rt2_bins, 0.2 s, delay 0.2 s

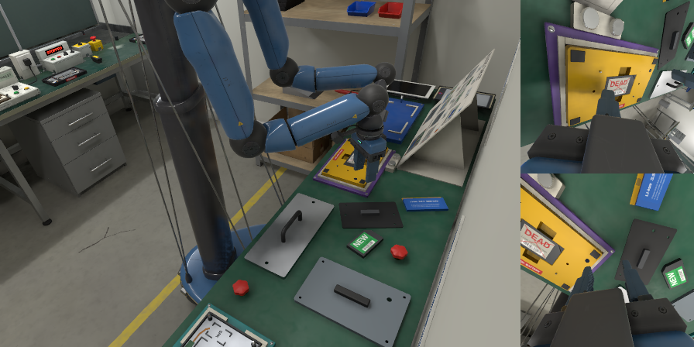R 438 -64 887, 0 0 -100, 55 -84 0, 51. L 433 130 860, -19 -54 -82, -27 -77 57, 0. Base. Camera 400 -912 1537, -24 75 -61, 97 24 -9

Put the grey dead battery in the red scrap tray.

0 121 165 129 129 128 172 87 128 128 128 128 128 128 254 128 128 128
